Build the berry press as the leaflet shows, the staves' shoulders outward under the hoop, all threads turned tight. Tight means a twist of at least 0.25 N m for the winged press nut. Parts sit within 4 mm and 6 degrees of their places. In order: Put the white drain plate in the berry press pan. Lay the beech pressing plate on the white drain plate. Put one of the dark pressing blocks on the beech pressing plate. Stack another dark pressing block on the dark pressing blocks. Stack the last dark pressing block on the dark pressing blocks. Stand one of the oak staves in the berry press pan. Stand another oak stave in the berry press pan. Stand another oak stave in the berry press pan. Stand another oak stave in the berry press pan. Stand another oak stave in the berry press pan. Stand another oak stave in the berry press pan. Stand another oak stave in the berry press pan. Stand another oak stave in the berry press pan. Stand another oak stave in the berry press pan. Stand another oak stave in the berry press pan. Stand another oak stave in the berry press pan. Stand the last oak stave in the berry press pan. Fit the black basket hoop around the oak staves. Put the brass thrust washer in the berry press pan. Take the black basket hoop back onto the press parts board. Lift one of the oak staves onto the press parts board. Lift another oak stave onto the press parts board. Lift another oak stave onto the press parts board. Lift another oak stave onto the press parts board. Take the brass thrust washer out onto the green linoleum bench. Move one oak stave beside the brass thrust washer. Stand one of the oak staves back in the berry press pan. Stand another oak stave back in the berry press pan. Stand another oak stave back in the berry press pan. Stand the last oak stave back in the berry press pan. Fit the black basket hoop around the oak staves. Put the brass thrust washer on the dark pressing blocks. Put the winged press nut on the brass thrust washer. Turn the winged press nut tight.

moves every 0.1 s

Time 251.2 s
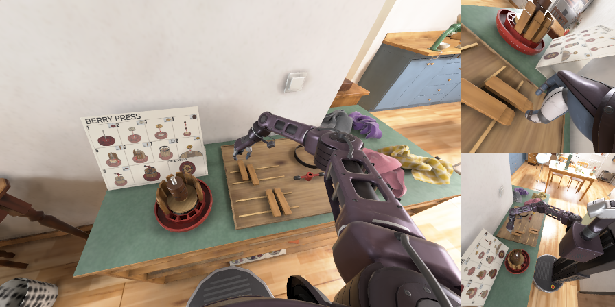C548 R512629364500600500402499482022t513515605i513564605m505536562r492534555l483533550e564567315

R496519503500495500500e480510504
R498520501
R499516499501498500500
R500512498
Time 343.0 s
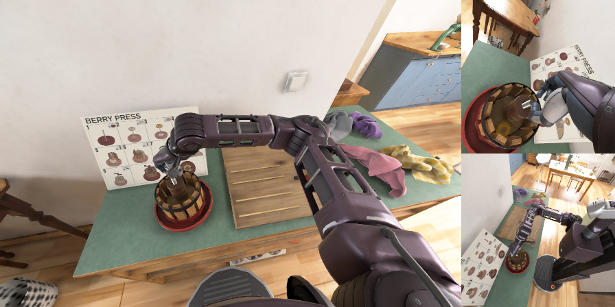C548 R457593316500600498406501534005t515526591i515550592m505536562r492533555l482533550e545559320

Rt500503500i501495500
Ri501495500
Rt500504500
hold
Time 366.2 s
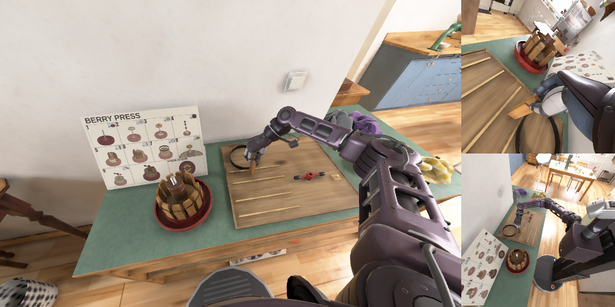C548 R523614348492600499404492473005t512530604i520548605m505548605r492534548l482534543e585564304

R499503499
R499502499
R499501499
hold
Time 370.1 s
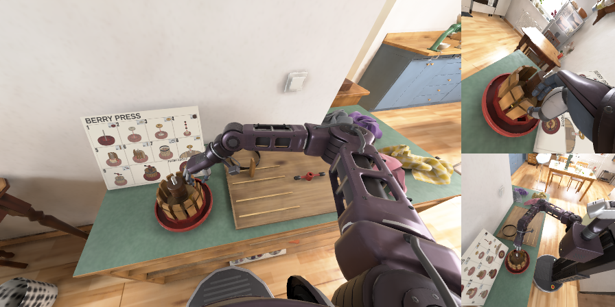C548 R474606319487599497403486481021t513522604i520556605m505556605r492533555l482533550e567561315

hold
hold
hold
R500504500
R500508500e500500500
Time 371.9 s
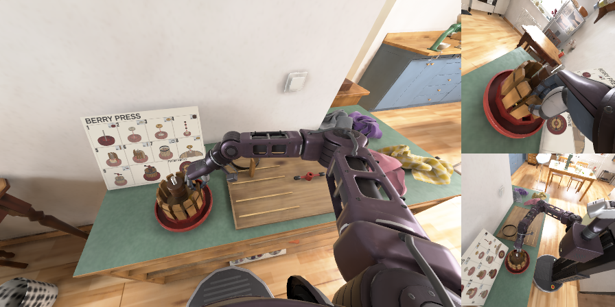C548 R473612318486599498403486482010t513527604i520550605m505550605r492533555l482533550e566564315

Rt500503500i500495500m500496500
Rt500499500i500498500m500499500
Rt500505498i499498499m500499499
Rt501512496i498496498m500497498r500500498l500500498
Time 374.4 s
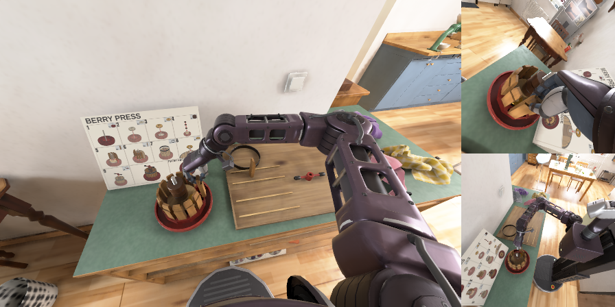C548 R475602319500600500402500482005t513530604i520548605m506548604r492535548l482535543e563555317

R526503516
R536506526500497501500e527505489
R543508533500496502500e529506487
R547510540500496502500
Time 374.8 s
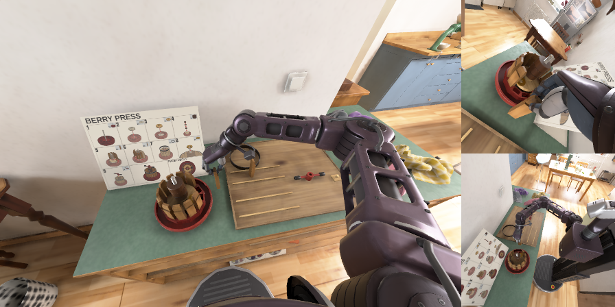C548 R490604329498600500402498478005t513530604i520548605m506548604r492536547l482535543e572556313

R547511542500496502500
R540513538500496502500
R533515531500496502500
R521515520
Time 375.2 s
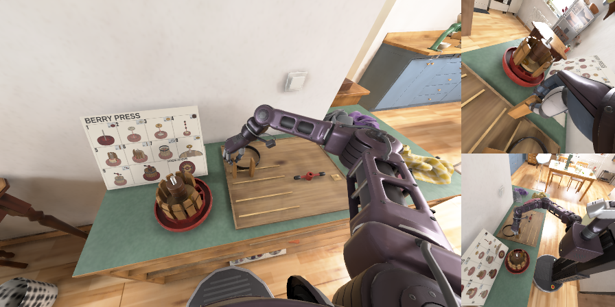C548 R504609344494600499404494473005t513530604i520548605m506548604r492536547l482535543e578561310

R512514511500499500500
R504511504
R501508501
hold
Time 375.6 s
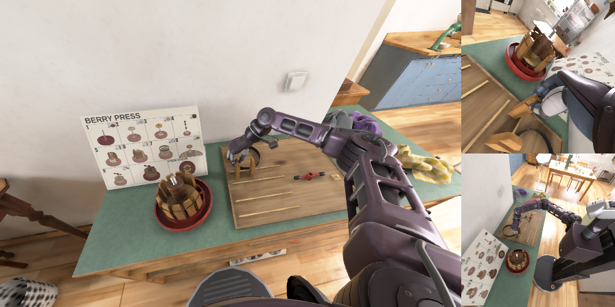C548 R507614346494600498404494473005t513530604i520548605m506548604r492536547l482535543e577564310

hold
hold
R499501499
R500502499500500501500
R500503499
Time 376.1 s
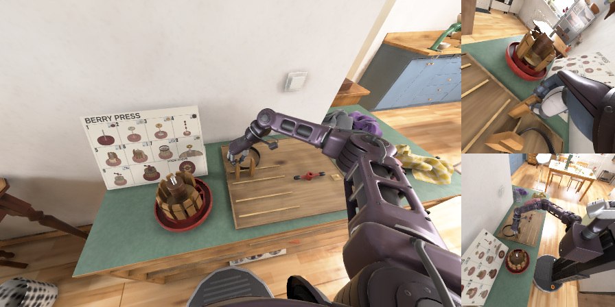C548 R507614346494600498404494473005t513530604i520548605m506548604r492536547l482535543e577564309

R500503499
R499503499
R499502499
R499501499
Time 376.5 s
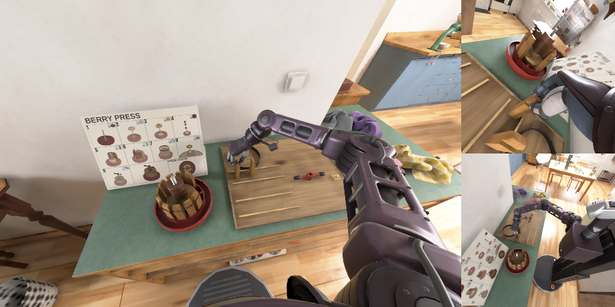C548 R507616346494600498404493473005t513530604i520548605m506548604r492536547l482535543e577565309

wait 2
Rt501506498i499497499m499497499
Rt500499500i500499500m500499500
Rt500498500i500502500m500502500
Rt500496500i500504500m501504500
Rt500493500i500509500m500509500r500500501l500500501
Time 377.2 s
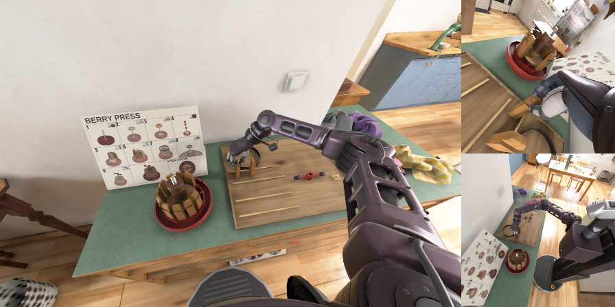C548 R507616346494600498404493473012t513526604i520551605m506551605r492536547l482535543e577565309

Ri500508500r500497503l500499503
Rt500496500r500499505
Rr500499503l501498504
R499497499r500500502l500500503
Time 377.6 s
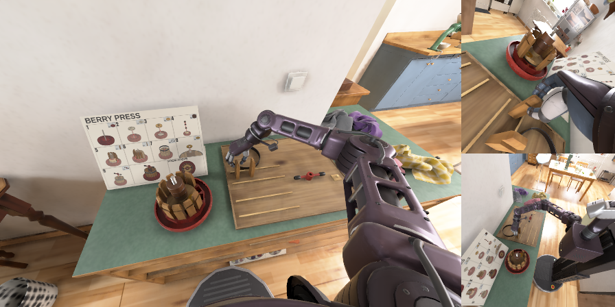C548 R507616346494600498404493473024t513521604i520557605m506557605r492534551l482533547e577565309

R499494499r500500502
R498488497t500503500i500499500m500499500r500500504l500500502
R495483493500502500500t500508499i500497499m500497499r500500502l501499501e505488499
R488481486500506501500t500501500i500499500m500499500r500500502l501499501
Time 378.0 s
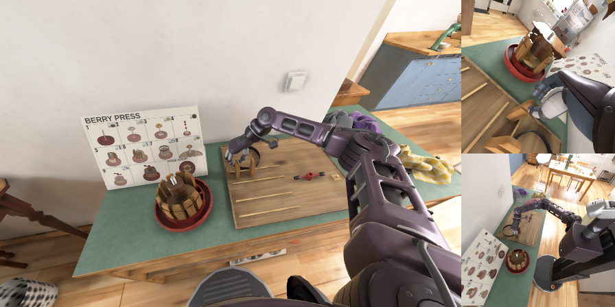C548 R506611344493600498404493474018t513525604i520556605m506555604r492534554l482533549e578563309

R479482478500511501500t500505499i500497500m500497500r500500499l501500500
R469486468500515502500t500499500i500501500m500501500r500500501
R461491459500520502500t500497501i500501500m500501501l500500501
R455495453500523503500
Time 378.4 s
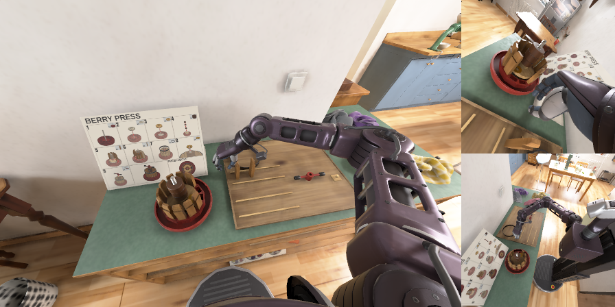C548 R494607332492600501400492496019t513524604i520556605m506556605r492534555l482533550e580559308

R453497449499523503500e488501507
R454497451499522504500e479513510
R458498456500521503500e472520512
R466498466501518503500e470520511
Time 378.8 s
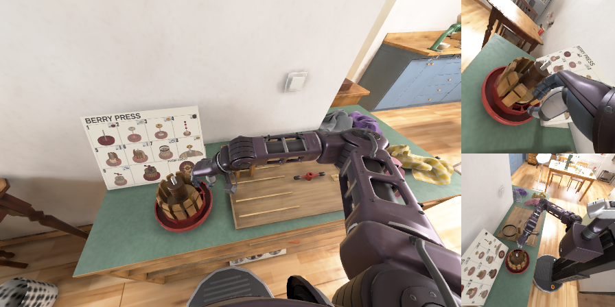C548 R479606316489599503403489521021t513522604i520556605m506556606r492534555l482533550e573562312

R475497476501513503500e476516508
R484498485500508502500e482513504
R492499492500504501500e491506502
Re498501501
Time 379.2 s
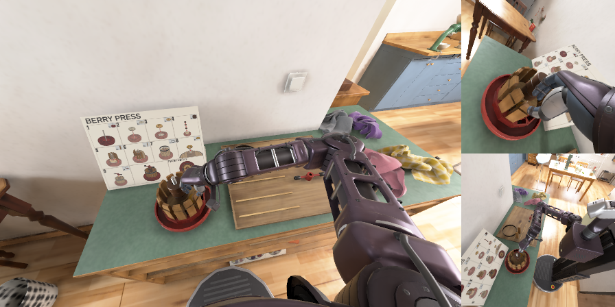C548 R472606309487599505407486534021t513522604i520556605m506556606r492534555l482533550e566567314

hold
hold
R500503500
R500508501
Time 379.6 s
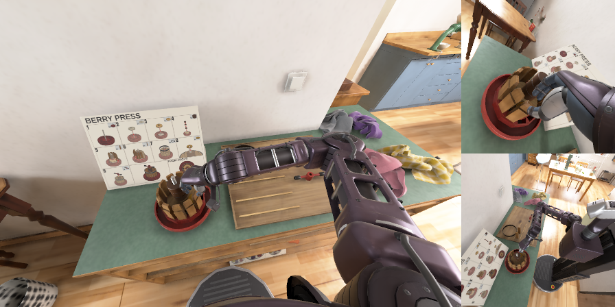C548 R472606309487599505407486533021t513522604i520556605m506556606r492534555l482533550e566567314

R500513501500499499500
R500515500
R499512500
R499509499
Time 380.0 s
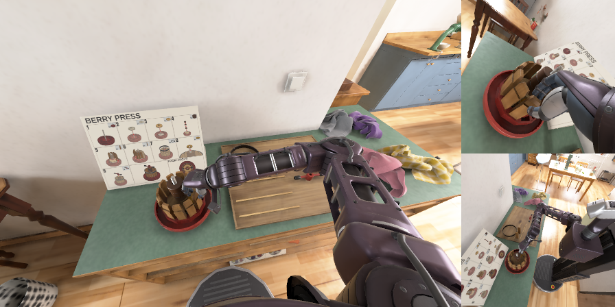C548 R472611310487599505406487533021t513522604i520556605m506556606r492534555l482533550e566570313

R499505499
hold
hold
Rt500505500i500496501m500494500
hold
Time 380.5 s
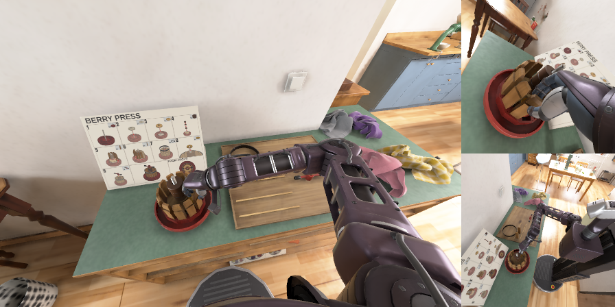C548 R472612310487599505406487533020t513523605i520556605m506555606r492534555l482533550e566571313

Rt500505500i500495500m500494500
Rt500505500i500493500m500494500
Rt500504500i500493500m500494500
Ri500493500
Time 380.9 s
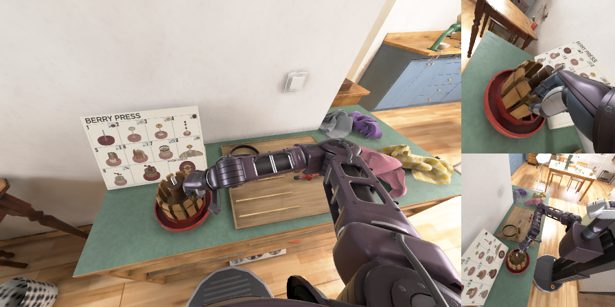C548 R472612310487599505406486533008t513528605i520549606m506548606r492534555l482533550e566571313

Ri500497499m500498499
Rt500509497i499496498m499496497r500500499l500500499
Rt501515494i498494497m499494496r500500497l500500498
Rt502518493i498493497m499492496
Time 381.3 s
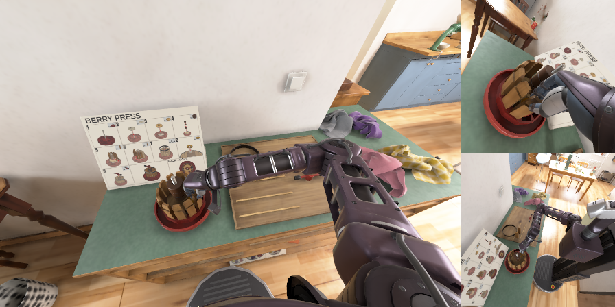C548 R472612310487599505406487533006t513529605i520547606m505547605r492534554l482533549e566571313

Rt502516494i498492497l501500498
R499497499499500498500r500500498l501500498
R499494499498500496500r500500498
R498491500498500494500
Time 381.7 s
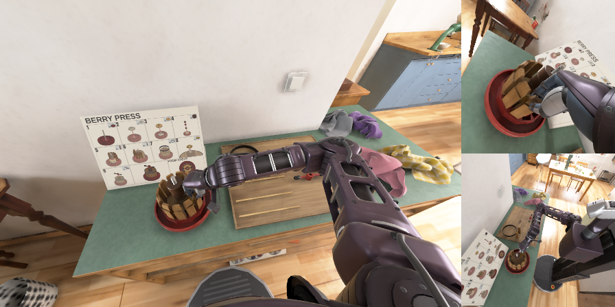C548 R472611310490599503406489533005t513529604i520547606m505547605r492533552l483533547e565569314

R498490500498500493500r500500498l500500498
R498489500498500493500
R498487499498500493500
R499486499r500501498l500501498
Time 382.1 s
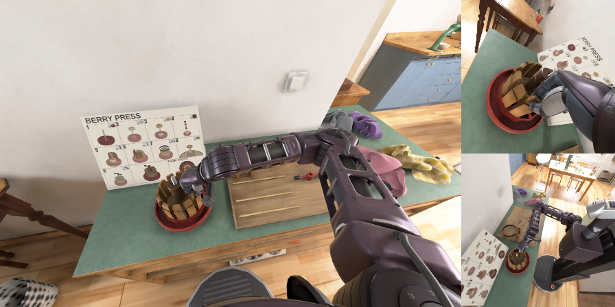C548 R472608310497600501406497533005t513529604i520547606m505547605r492533550l482533545e561564316

R499486499499500498500
R499487499
R499489499
R499493499r499501499l500501499
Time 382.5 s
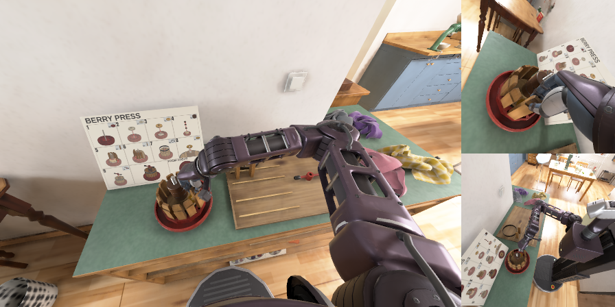C548 R472602310500600500406500533005t513529604i520547606m505547605r492534548l482534544e560560317

hold
hold
hold
R503500498
R508500498500501500500
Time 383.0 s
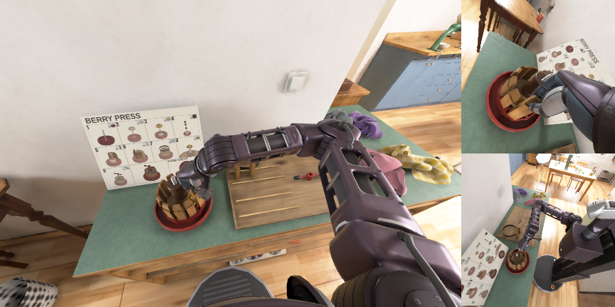C548 R472602310500600500406500533005t513529604i520547606m505547605r491535547l482535543e561560317

R519501500501502500500
R530502504501504501500
R543504511501507501500
R553505518501509502500
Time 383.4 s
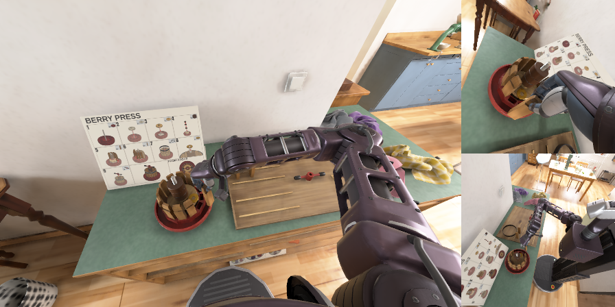C548 R484602312499600501407499538005t513529604i520547606m505547605r491535547l482535543e573560313

R559507524501511502500e562498462
R562507528501512503500e559495456
R562508529502513502500e551492455
R560509529502513502500
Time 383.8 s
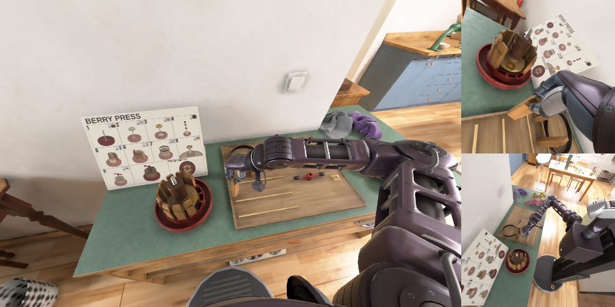C548 R507606322495600503415495552005t513529604i520547606m505547605r491535547l482535543e595559297

R552510525502511502500
R542513520501509501500
R527514513501506500500
R515514508501503500500t500516494m500493497r500501499
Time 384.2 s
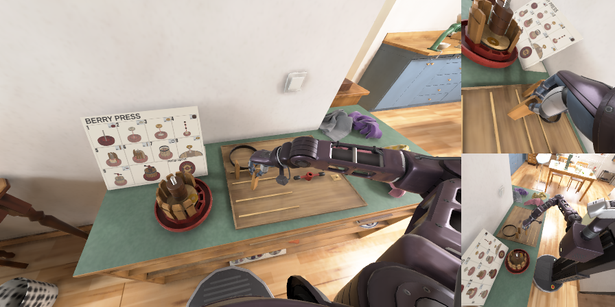C548 R524610331494600505422492562005t513529604i520547606m505547605r491535547l482535543e604558286

R506511503
R502507501501501500500
R499504499
R499502499
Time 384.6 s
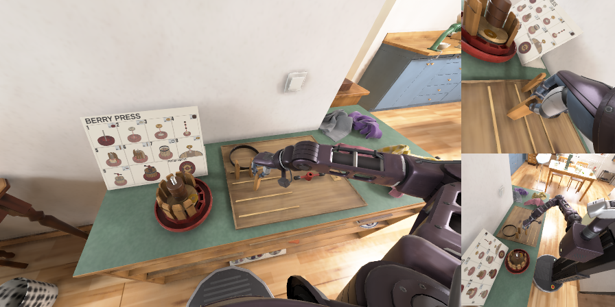C548 R526613332494600506423491563005t512529604i519547606m506547606r491536547l482535543e605559284

hold
hold
R499501498501500500500
R500503497502500501500
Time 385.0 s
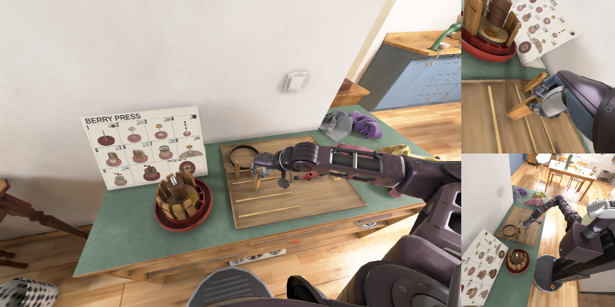C548 R526614332494600507423491563005t512529604i519547606m506547606r491536547l482535543e605559284

R500504498t502516494
R499504499
R499504499
R499503499
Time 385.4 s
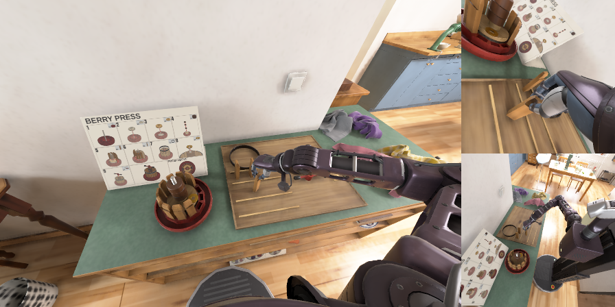C548 R526616331493599508423489563005t512529604i519547606m506547606r491536547l482535543e605560284

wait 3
R499500500
hold
R499500501
hold
hold
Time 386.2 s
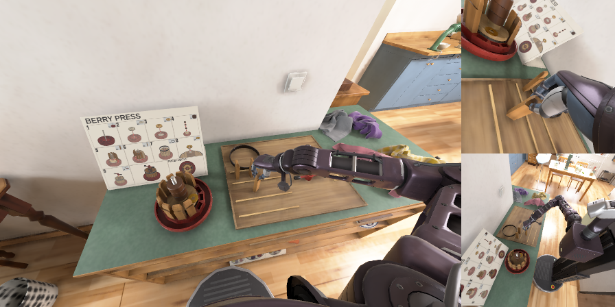C548 R526616332493599508423489563005t512529604i519547606m506547606r491536547l482535543e605560284

hold
Rt502512496i499494498m499494497
Rt501504499i500498499m500498499
Rt500499500i500501500m500501500
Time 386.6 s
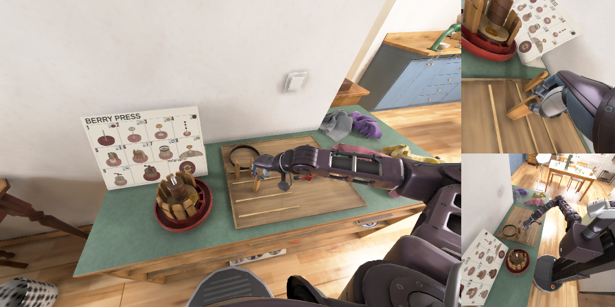C548 R526616332493599508423489563006t513528604i520547606m506547606r491536547l482535543e605560284

Rt500497500i500503500m500503500
Rt500495500i500505500m500505500
Rt500491500i500510500m500511500r500499503l500499503
R499500499t500495500i500508500m500508500
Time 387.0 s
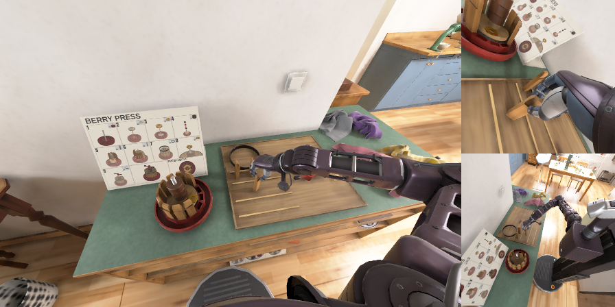C548 R526616332493599508423489563021t513522605i520555606m506556606r491535548l482534544e605560284

Rr500499506l501498505
Rr500499503l500499503
Rr500500502l500500502
Rr500500502l500500501
R499496500l501500501
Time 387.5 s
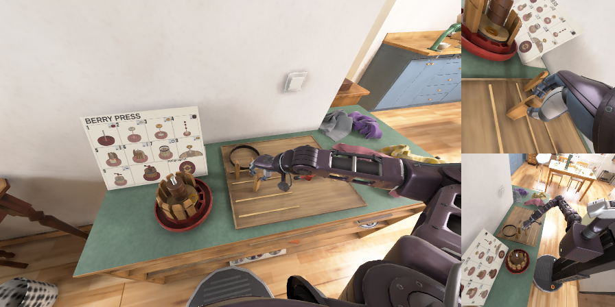C548 R526616332493599508423489563025t513521604i520558606m506558606r492534553l482533548e605560284

R498490500t500502500i500498500m499498500r500499503l501499502
R493483500t500506499i500496499m499496499r500500501l501500501
R486478500t500501500i500498500m500499500r500500501l500500501
R472474501500502500500
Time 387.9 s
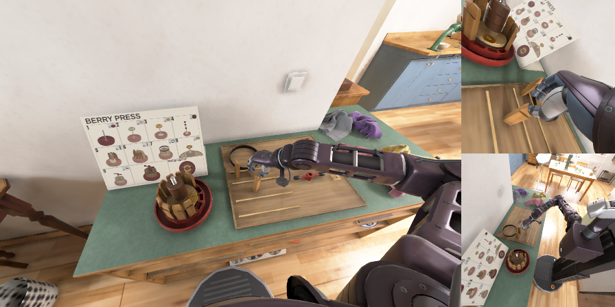C548 R523609332493599508423489563019t513524604i520555605m505556605r492534555l482533550e604559285

R458473502500503500500i500501500m500501500r500500501
R443475503500504501500e464499544
R434478503500504501500e451501550
R432482499501505501500e444502548
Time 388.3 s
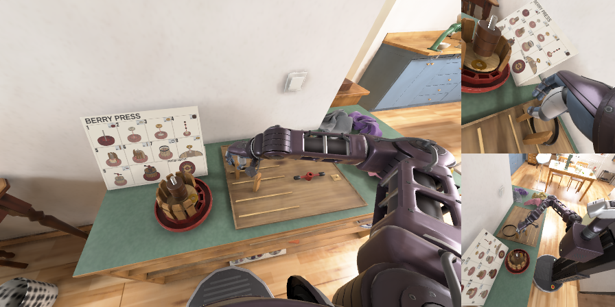C548 R501600333492599508427489567021t512522604i520556605m505556605r492534556l482533550e591559300

R434487490501505501500
R441491476501505501500e443500534
R447495463501505501500e442489529
R455500451501505501500e442475525
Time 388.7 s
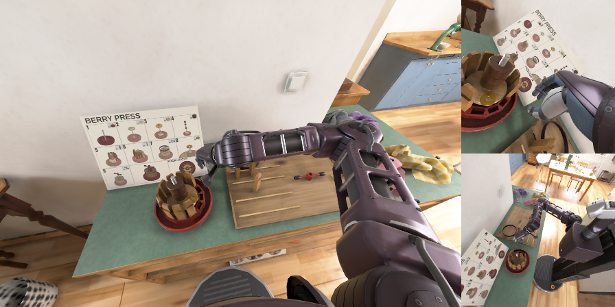C548 R482597325492599509431488571021t512522604i520556605m505556605r492534556l482533550e569558314

R461505445500505501500e437470520
R470512449500504501500e438472513
R477516459500503501500e443471507
R486519473500502500500e456480502
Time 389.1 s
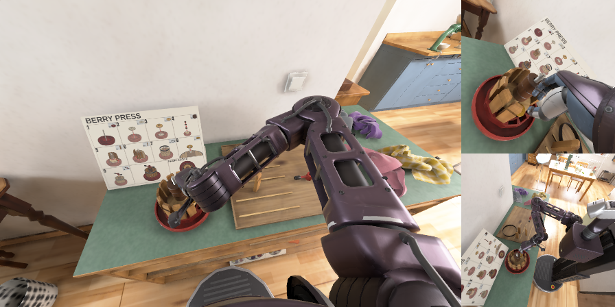C548 R469602305491599511435486575021t513522604i520556605m505556605r492534556l482533550e546548320

R492517485e471488500
R496511494e487496500
Re496499500
hold
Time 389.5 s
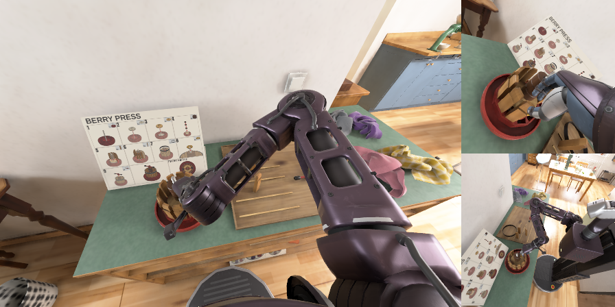C548 R467606303491599511436486575021t513522604i520556605m505556605r492534556l482533550e538545320

hold
hold
hold
R500503498e498498500
R500507498e496497500
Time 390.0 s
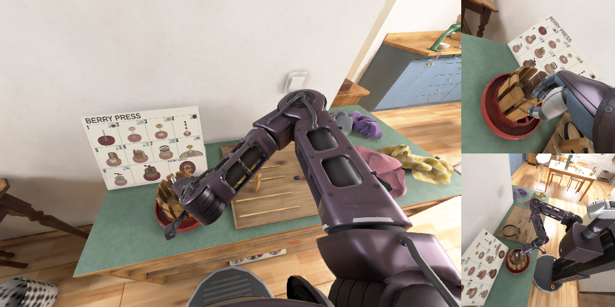C548 R467607303491599511436486575021t513522604i520556605m505556605r492534556l482533550e538545320

R500511498e493498499
R499514499e490495499
R499513499e490494499
R499509500e493496499
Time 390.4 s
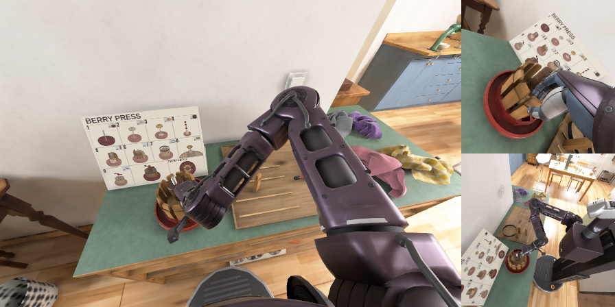C548 R467611302491599511436486575021t513522604i520556605m505556605r492534556l482533550e535543320

R500505499e498500500
Re499499500
hold
hold
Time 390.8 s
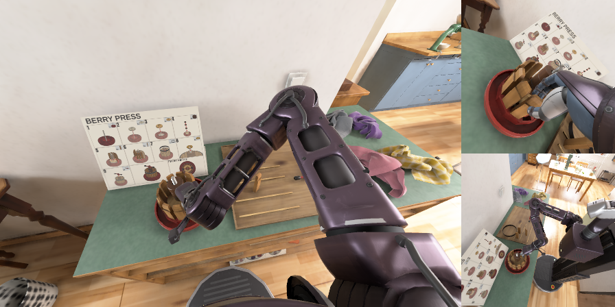C548 R468612303491599511436486575021t512522604i520556605m505556605r492534556l482533550e534543320

hold
Rt500505500i500495500m500495500
hold
Rt500505500i500495500m500495500
Rt500505500i500495500m500495500
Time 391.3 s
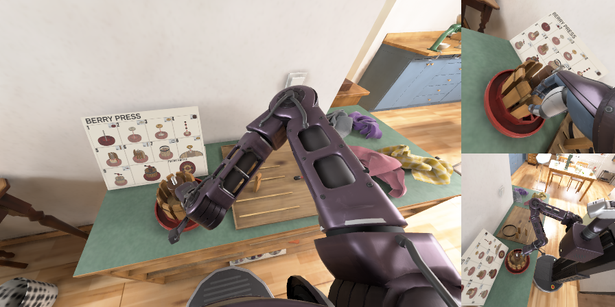C548 R468612302491599511436486575012t513527604i520551605m505552605r492534556l482533550e534543320

Rt500504500i500495500m500495500
Rt500505500i500495500m500495500
Rt500503499i500498499m500499499
Rt501509497i499497498m500497498r500500499l500500499
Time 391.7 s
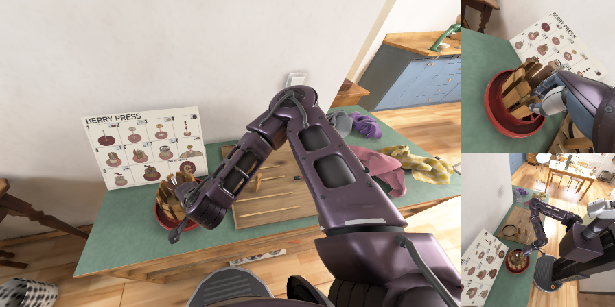C548 R468612303491599511436486575007t513529605i520548606m505549606r492534556l482533550e534543320

Rt502515494i498494497m500494496r500500497l501500498
Rt502515494
R499498500499500499500i499492498m499492497l501500498
R499496500498500498500t501514495i499492497r500500498l501500498
